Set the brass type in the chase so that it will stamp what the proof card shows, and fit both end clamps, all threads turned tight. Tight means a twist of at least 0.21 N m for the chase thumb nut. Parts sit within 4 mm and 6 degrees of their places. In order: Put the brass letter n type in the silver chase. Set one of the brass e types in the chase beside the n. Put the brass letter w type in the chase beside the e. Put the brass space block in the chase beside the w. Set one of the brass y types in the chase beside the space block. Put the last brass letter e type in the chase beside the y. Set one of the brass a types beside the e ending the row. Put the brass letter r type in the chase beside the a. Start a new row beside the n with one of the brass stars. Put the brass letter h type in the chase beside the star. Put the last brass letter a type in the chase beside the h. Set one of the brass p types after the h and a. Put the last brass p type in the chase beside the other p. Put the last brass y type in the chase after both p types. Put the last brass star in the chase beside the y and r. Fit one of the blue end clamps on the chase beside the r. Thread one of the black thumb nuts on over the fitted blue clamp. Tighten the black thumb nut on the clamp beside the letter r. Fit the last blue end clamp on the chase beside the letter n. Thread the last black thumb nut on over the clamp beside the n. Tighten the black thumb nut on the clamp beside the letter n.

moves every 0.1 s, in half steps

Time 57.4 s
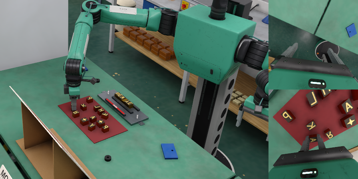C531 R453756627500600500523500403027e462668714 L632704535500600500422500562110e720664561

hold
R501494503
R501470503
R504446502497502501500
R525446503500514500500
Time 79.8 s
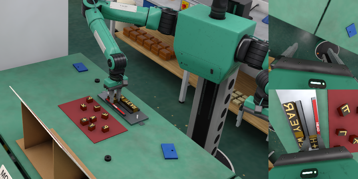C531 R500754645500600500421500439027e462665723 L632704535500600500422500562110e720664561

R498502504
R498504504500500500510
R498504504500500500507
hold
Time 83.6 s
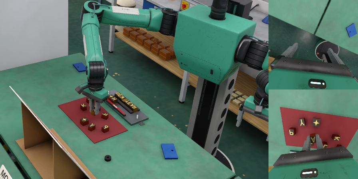C531 R479746608500600500413500550019e465662696 L632704535500600500422500562110e721664561

R536488541498398499500e495492529
R539494545498392499500e495498529
R540498546500392500500e494502531
R539498545500392500500e495502529
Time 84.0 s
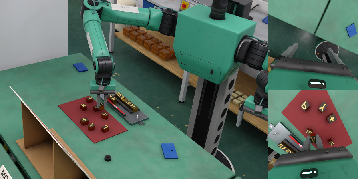C531 R487745617500600500404500473019e464661703 L632704535500600500422500562110e721664561

R539498545500390500500e497500525
R538498547500390500500e498502523
R540498546500392500500e498502523
R540498546500392500500e498500523
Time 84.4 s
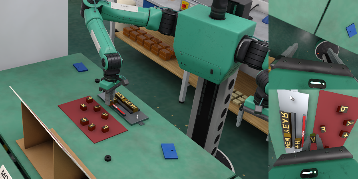C531 R495745627500600500454499411019e463661709 L632704535500600500422500562110e720664561

R539498545500390500500e499500521
R536498541500390500500e499500521
R533500538500392500500e499502515
R524504529500410500500e499502511
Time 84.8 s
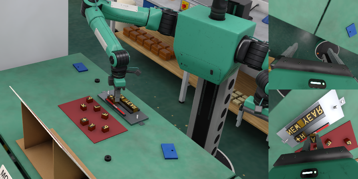C531 R503745635500600500534500406019e463661714 L632704535500600500422500562110e720664561

R515506520500436500500e500502504
R508508511500464500500
R505504504
R501502503
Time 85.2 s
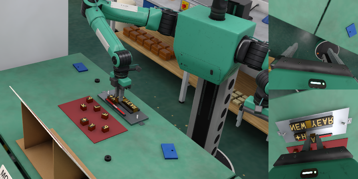C531 R505746638500600500561500421019e463662715 L632704535500600500422500562110e720665561

R501500503500500500500
hold
R502500501
hold
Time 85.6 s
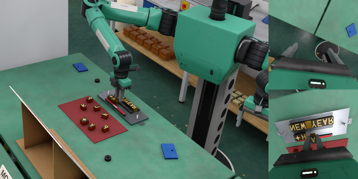C531 R505747638500600500561500421019e463662715 L632704535500600500422500562110e720665561

hold
hold
R501514503
R502530505
R499532506
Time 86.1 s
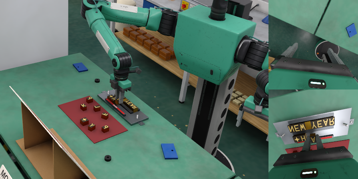C531 R506750638500600500561500421019e462663714 L632704535500600500422500562110e720665561

R497522505
R499514506
R500508504
hold
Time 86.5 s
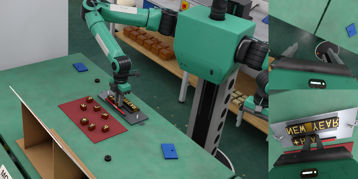C531 R505754639500600500561500421019e462666714 L632704535500600500422500562110e720665561

R499500502500500500510
R499498502500500500507
hold
hold
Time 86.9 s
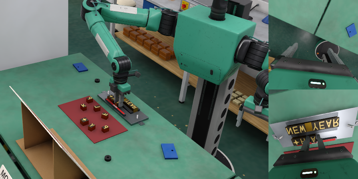C531 R505754639500600500561500421026e462666714 L632704535500600500422500562110e720665561

R501496503
R501478503
R499462502500506500500
R494466504500534500500e500482509
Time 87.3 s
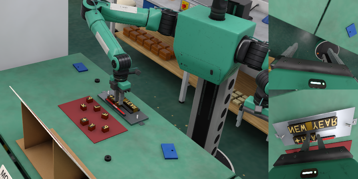C531 R505750639500600500559500420026e462664716 L632704535500600500422500562110e720665561

R487482505500566500510e501490507
R478494505500592500500e499500515
R472498509501606498500e500508522
R467498509500610500500e500506524
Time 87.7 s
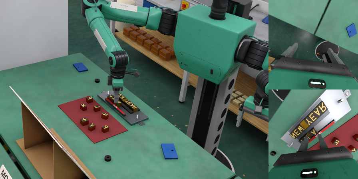C531 R501748640500600500500500400036e462663719 L632704535500600500422500562110e720664561

R467498509500610500500e500506522
R470498508500610500500e500504520
R470498508500610500500e500504518
R470500508500612500500e500504518
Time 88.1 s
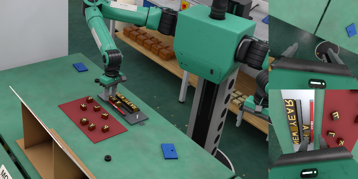C531 R494748641500600500426500432036e463664724 L632704535500600500422500562110e720664561

R469500510500612500500e501506516
R469498510500612500500e501504516
R470498508500610500500e501504512
R470500508501610498500e501504512
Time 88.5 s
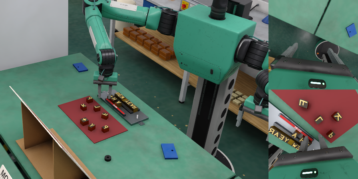C531 R487748642500600500400500510036e463665728 L632704535500600500422500562110e720664561

R470500508501610498500e501504512
R469498510502610501500e501504512
R470498508502610501500e501504507
R468498507500610500500e501504512
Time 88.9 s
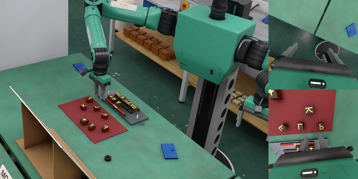C531 R480748644500600500440500580036e463666732 L632704535500600500422500562110e720664561

R470498508500610500500e501502512
R470500508500610500500e501502507
R470500508500610500500e501502507
R472502507500612500500e501502503
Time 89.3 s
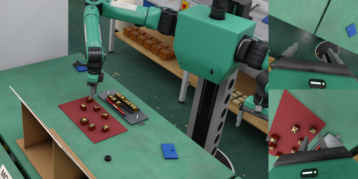C531 R473748645500600500519500598036e464666734 L632704535500600500422500562110e720664561

R476504509502608501500
R481506507502590501500
R487508505500568500500
R495506502500536500500
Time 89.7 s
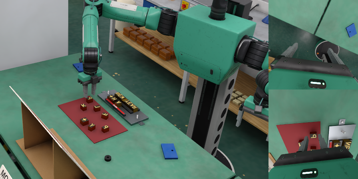C531 R469750646500600500576500565036e464668735 L632704535500600500422500562110e720664561

R499504502500512500500
hold
R501502503
hold
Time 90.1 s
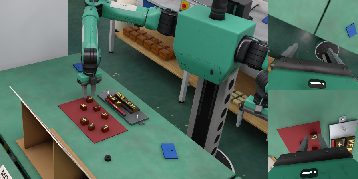C531 R468751646500600500580500560036e464668735 L632704535500600500422500562110e720664561

hold
hold
R501514503500498500500
R503528504
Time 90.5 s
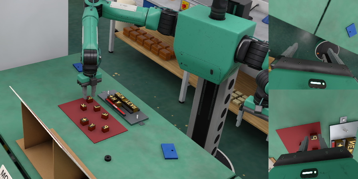C531 R469753646500600500579500561036e464668735 L632704535500600500422500562110e720664561

R503526504500498500500
R499514502500498500464
hold
hold
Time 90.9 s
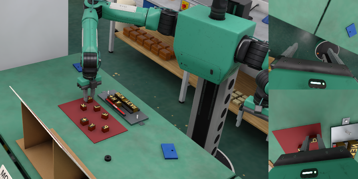C531 R468756646500600500579500562027e463670734 L632704535500600500422500562110e720664561

hold
R501494503
R501470503e501486503
R503446499497494501500e503476508
R513446495497464501500
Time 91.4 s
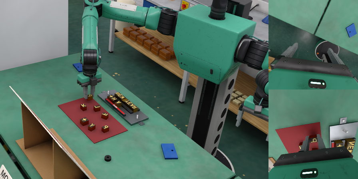C531 R468750646500600499578500563027e464667736 L632704535500600500422500562110e720664561

R527460495500430500500
R539474488502406501500
R550488484500394500500
R558494481500388500500e495492464
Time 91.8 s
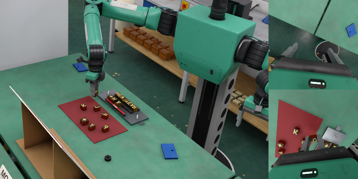C531 R476745644500600500524500597027e463666733 L632704535500600500422500562110e720664561

R560496482500386500500e495490464
R557498483498386499500e497492465
R556500485498388499500e497496463
R557496483498386499500e498496457
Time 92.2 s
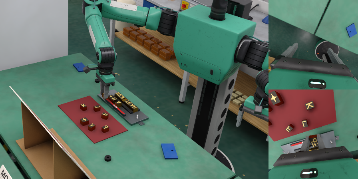C531 R489745640500600500442500582027e463664726 L632704535500600500422500562110e720664561

R557498483498386499500e498496457
R557498483498386499500e500496453
R557498483499386502500e499496455
R552498485499386502500e501496456
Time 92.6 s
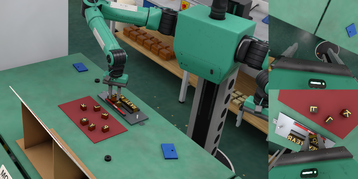C531 R501745636500600500400500509027e462663716 L632704535500600500422500562110e720664561

R546500487498390499500e503498457
R536502490499406497500e502496468
R522508495500432500500
R512508499500462500500
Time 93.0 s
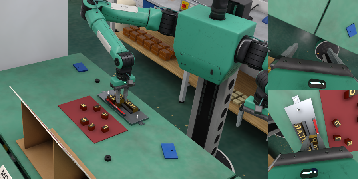C531 R509746633500600500417500444027e463662709 L632705535500600500422500562110e720664561

R504504502
hold
R499500502
hold
